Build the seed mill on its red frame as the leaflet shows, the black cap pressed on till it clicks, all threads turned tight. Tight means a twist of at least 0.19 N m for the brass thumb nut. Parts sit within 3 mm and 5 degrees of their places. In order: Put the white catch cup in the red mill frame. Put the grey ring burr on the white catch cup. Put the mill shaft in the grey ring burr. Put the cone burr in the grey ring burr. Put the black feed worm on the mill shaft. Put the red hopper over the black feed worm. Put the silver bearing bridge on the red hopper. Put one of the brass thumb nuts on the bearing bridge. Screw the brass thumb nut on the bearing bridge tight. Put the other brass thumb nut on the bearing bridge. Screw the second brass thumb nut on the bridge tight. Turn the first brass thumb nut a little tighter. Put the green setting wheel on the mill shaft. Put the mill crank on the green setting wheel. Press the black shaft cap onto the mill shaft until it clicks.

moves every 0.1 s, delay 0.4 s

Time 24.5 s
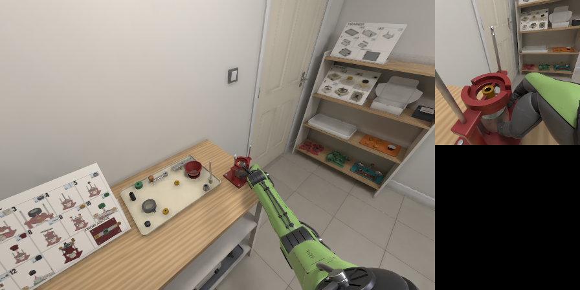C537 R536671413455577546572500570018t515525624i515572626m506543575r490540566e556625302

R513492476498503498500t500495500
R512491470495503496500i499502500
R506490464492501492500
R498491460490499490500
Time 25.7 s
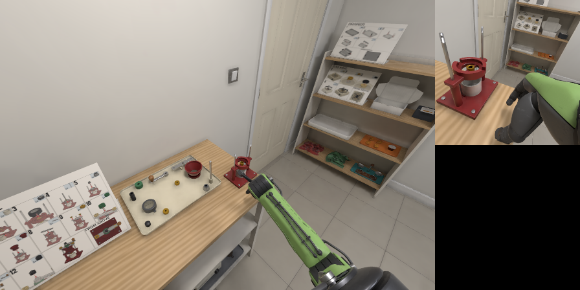C537 R541663382474593527572499570031t515515625i515578626m506543575r490540566e571628286

hold
hold
Rt500499500i501502500m500500501
Rt500492501i502510501m499502515
Rt500482500i505518500m499515536
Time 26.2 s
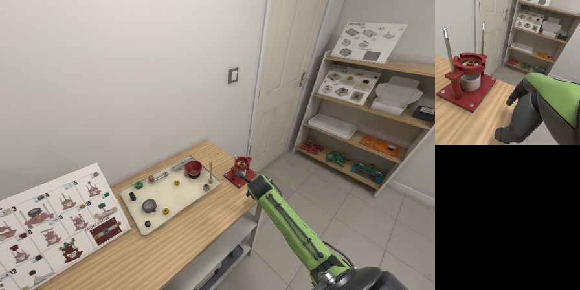C537 R541663380476594525571500570031t515515625i515578626m506543575r490540566e571629285

Rt500477499i507523499m499547547
Rt500481497i504516498m500559534
Rt500489498i504510498m501543514
Rm501524501
hold
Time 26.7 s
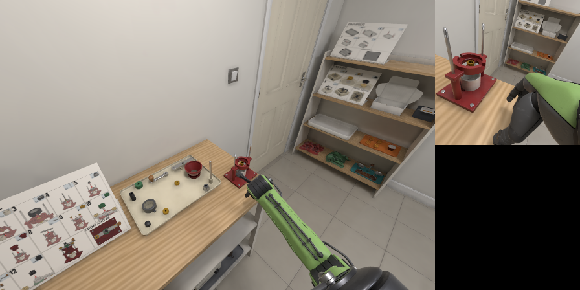C537 R541663380476594525571500570053t515503625i518592626m505549601r490540566e571629285

hold
hold
B500500504
B500500512
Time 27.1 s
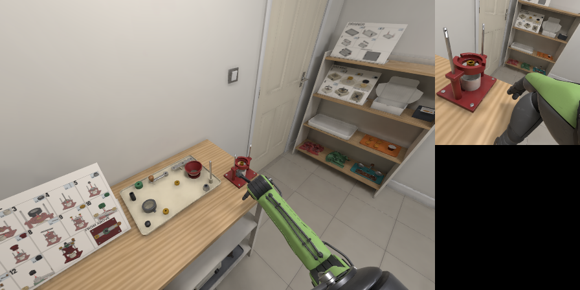C537 R541663380476594525571500570096t515488623i523605624m506603625r490540566e571629285

B500500524
R498500500 B500500536
B500500546
B500500555
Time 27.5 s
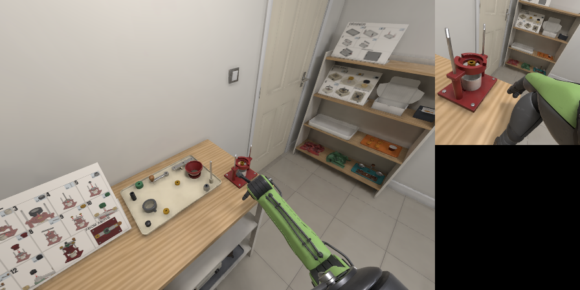C537 R541663380476594525571500570096t515488623i523606624m506606625r490540566e571629285

B500500562
R499499500500500500500 B500500569
B500500574
B500500577
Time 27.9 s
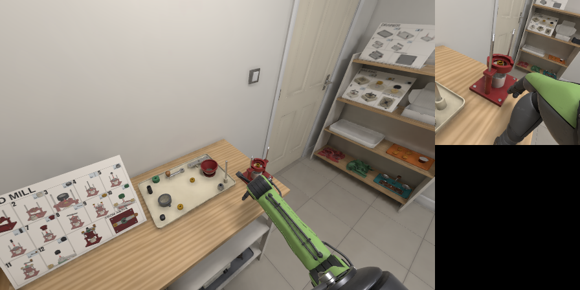C537 R541663380476594525571500570096t515488623i523606624m506606625r490540566e572629284

R499500500 B500500579
B500500579
B500500577
B500500574
